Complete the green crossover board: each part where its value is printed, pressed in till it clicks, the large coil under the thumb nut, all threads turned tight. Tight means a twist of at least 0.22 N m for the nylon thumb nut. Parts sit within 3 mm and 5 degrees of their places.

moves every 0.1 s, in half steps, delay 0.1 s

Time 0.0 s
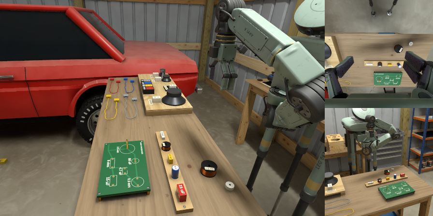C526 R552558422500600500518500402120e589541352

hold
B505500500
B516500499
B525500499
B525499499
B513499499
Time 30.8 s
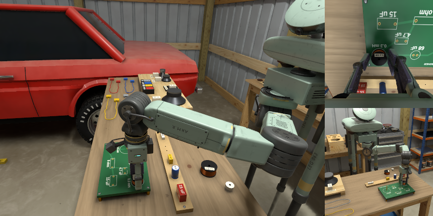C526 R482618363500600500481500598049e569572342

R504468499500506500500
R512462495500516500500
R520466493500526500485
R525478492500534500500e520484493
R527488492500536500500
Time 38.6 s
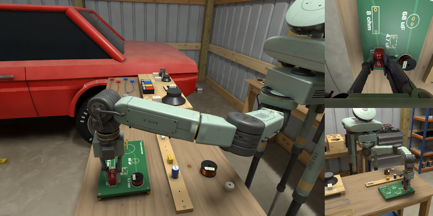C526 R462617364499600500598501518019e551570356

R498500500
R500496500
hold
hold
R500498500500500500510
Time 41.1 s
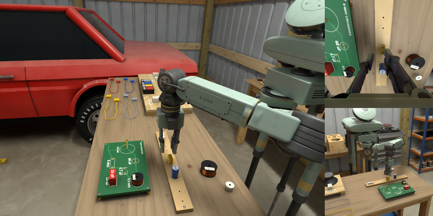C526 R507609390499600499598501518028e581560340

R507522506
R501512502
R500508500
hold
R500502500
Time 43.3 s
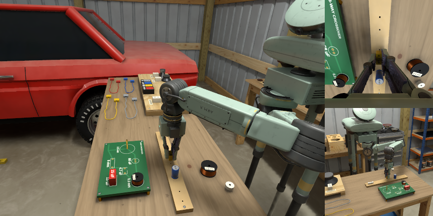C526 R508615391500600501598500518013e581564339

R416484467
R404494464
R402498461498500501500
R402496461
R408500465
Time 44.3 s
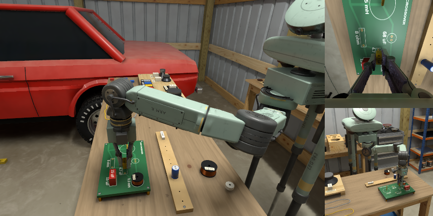C526 R469613375500600500598500518013e556566353

R502508500
R500506500
R500504500
hold
hold
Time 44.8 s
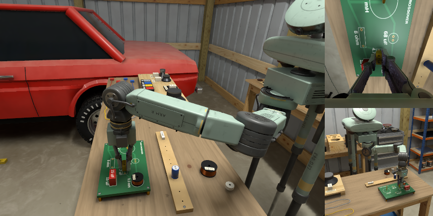C526 R469615375500600500598500517013e556567352

hold
R500502500
hold
R500506498
R500508500
R500514500
R500520500
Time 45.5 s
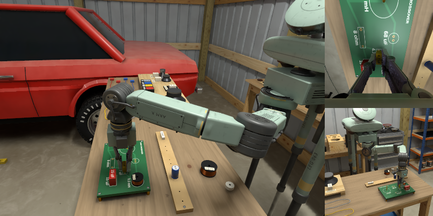C526 R469616375500600500598500518013e556568352

R500528500
R500536500
R498534500
hold
hold
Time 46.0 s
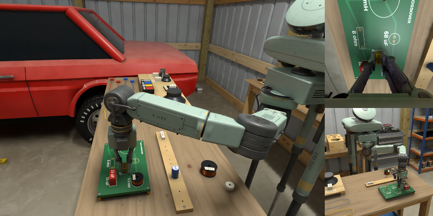C526 R469617375499600500598501518013e556569352

R500514500
R500500500
R500496500
hold
hold
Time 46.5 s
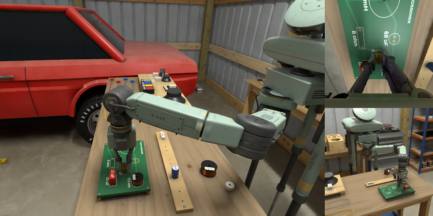C526 R469617375500600500598500518013e556569352

R500498500500500500510
R500500500500500500512
hold
hold
hold
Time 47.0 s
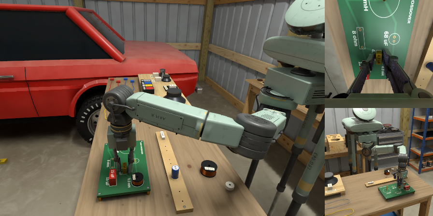C526 R469617375500600500598500518025e556569352

R500498500
R500486500
R502468499
R517448498
R535438498500500500514
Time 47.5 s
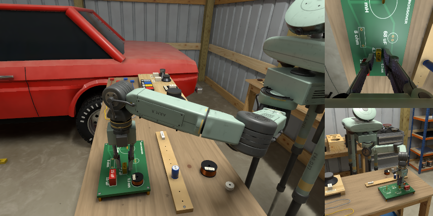C526 R470613375500600500598500517025e556567352

R565452496
R588474493
R601490492
R605498493
R607500494
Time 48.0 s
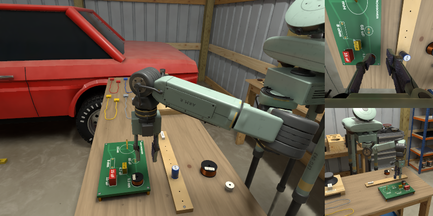C526 R491604374499600500598501517039e572561344

R600502494
R582514494
R554526497
R527528499
R508520500
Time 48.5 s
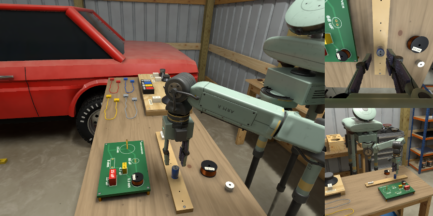C526 R512607372499600500598501518039e593562336

R500514500
R500510500
R500504500
hold
hold
R502518500
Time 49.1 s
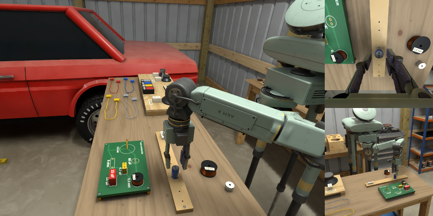C526 R512610372500600500598500518039e593564335

R501536502
R502544500
R502540500500500500475
R500526500
R500510500
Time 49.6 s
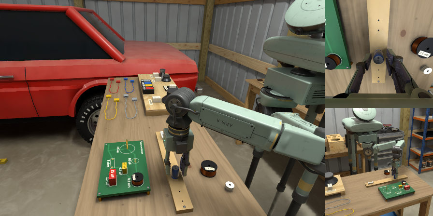C526 R513618373500600500598500517039e594568334

R500502500
hold
hold
R500496500
R500486500
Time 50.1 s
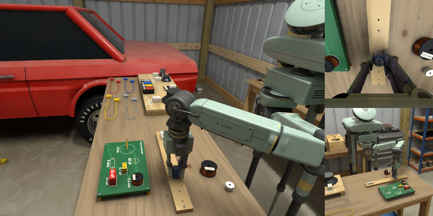C526 R513619373500600500598500517023e594568334

R498472501
R486460505
R470452513
R445464523
R423480535
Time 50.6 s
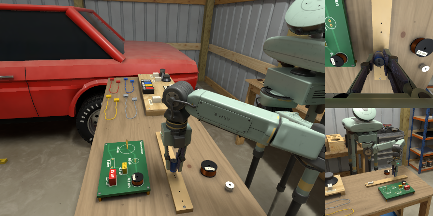C526 R510611374500600500598500518023e590564336

R412492538
R412496538
R412496538
R415498537
R433512529
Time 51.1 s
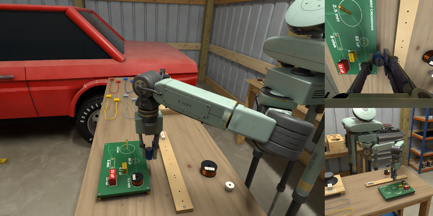C526 R487608383501600500598499518023e568562346

R454524518
R478524507
R493518502
R500512500
R500508500
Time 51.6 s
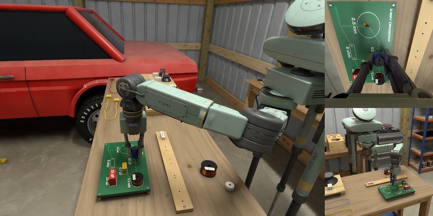C526 R477612388500600500598500517023e558564352

R500504500
R500502500
hold
hold
R500506500
R500510500
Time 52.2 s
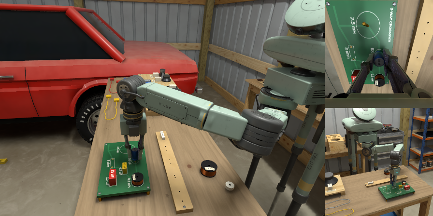C526 R476613388500600500598500517023e558565351

R500514500
R498520500
R498528500
R498538500
R498536500
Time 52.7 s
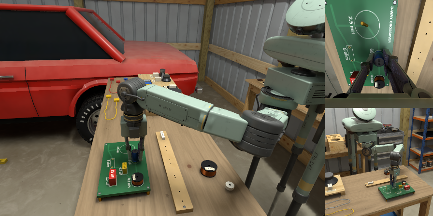C526 R477615388500600500598500517023e558566351

hold
hold
R500512500
R500500500
R500496500
hold
